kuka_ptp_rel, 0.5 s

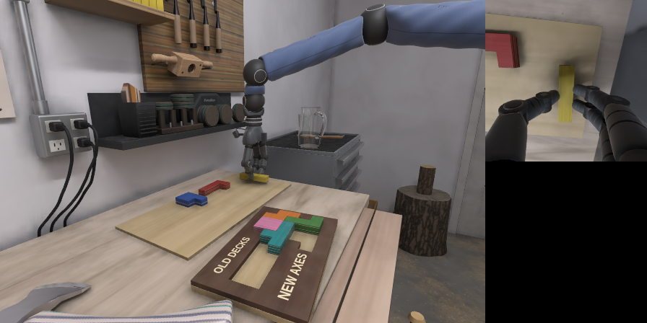R joints 109 38 -126 84 -67 16 -132, 879 -359 48, 1 -1 -100, -4 -100 1, 22, tips 0 -23 176, 15 21 178, -15 22 178. Torso joints 725. Camera 456 491 329, 47 -85 -24, -88 -48 -2

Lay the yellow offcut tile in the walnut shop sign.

PTP_REL {A1 0.87, A2 -1.24, A3 5.10, A4 8.19, A5 -3.42, A6 -2.23, A7 23.91}
GRIP(7.0)
